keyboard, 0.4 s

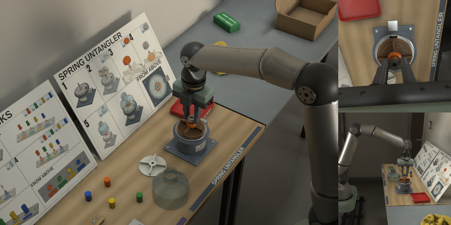R 68 999 1067, 0 100 0, 83 0 -56, 24. Camera 1125, 0 68 74, 100 0 0

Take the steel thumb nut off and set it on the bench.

> f1 q48 x24
